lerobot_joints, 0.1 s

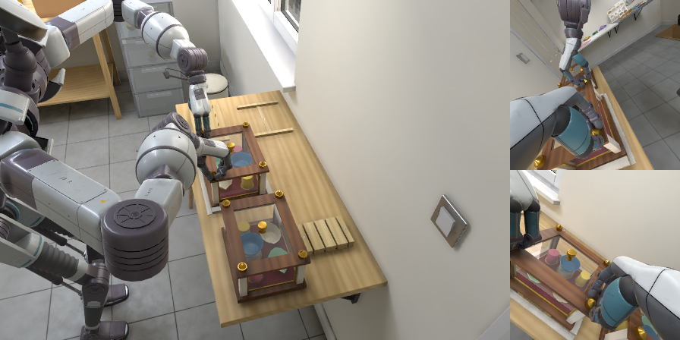R joints 121 54 -108 135 45 -73 87, 587 -123 166, 0 0 -100, 100 9 0, 10, tips 15 39 152, 34 76 155, 8 62 151. L joints 119 58 -104 120 104 -45 -31, 579 113 167, 1 -1 -100, -11 99 -1, 12, tips 24 -40 153, 34 -72 154, 9 -73 154. Torso joints 460. Base. Camera 473 -1040 1067, 19 69 -70, 97 -25 1
{"right_j1.pos": 120.7, "right_j2.pos": 53.7, "right_j3.pos": -107.8, "right_j4.pos": 135.5, "right_j5.pos": 44.6, "right_j6.pos": -72.8, "right_j7.pos": 86.5, "right_grip.pos": 8, "right_thumb_x.pos": 15.2, "right_thumb_y.pos": 38.6, "right_thumb_z.pos": 152.4, "right_index_x.pos": 34.0, "right_index_y.pos": 75.6, "right_index_z.pos": 154.7, "right_middle_x.pos": 8.1, "right_middle_y.pos": 61.5, "right_middle_z.pos": 151.2, "left_j1.pos": 119.0, "left_j2.pos": 57.8, "left_j3.pos": -104.4, "left_j4.pos": 119.7, "left_j5.pos": 104.3, "left_j6.pos": -45.3, "left_j7.pos": -30.9, "left_grip.pos": 10, "left_thumb_x.pos": 23.6, "left_thumb_y.pos": -40.0, "left_thumb_z.pos": 152.9, "left_index_x.pos": 34.3, "left_index_y.pos": -72.3, "left_index_z.pos": 154.4, "left_middle_x.pos": 8.7, "left_middle_y.pos": -73.0, "left_middle_z.pos": 154.2, "t1.pos": 459.7, "forward.pos": 0.0, "left.pos": 0.0, "turn_left.pos": 0.0}

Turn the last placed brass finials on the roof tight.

{"right_j1.pos": 120.7, "right_j2.pos": 53.6, "right_j3.pos": -107.8, "right_j4.pos": 135.5, "right_j5.pos": 44.7, "right_j6.pos": -72.8, "right_j7.pos": 86.4, "right_grip.pos": 10, "right_thumb_x.pos": 18.2, "right_thumb_y.pos": 37.6, "right_thumb_z.pos": 152.4, "right_index_x.pos": 34.0, "right_index_y.pos": 78.6, "right_index_z.pos": 154.7, "right_middle_x.pos": 8.1, "right_middle_y.pos": 65.5, "right_middle_z.pos": 151.2, "left_j1.pos": 118.0, "left_j2.pos": 57.0, "left_j3.pos": -103.1, "left_j4.pos": 118.4, "left_j5.pos": 108.0, "left_j6.pos": -47.7, "left_j7.pos": -37.5, "left_grip.pos": 0, "left_thumb_x.pos": 17.8, "left_thumb_y.pos": -65.6, "left_thumb_z.pos": 143.1, "left_index_x.pos": 31.9, "left_index_y.pos": -60.9, "left_index_z.pos": 150.3, "left_middle_x.pos": 7.9, "left_middle_y.pos": -62.8, "left_middle_z.pos": 149.1, "t1.pos": 459.8, "forward.pos": -0.1, "left.pos": -0.1, "turn_left.pos": 0.0}
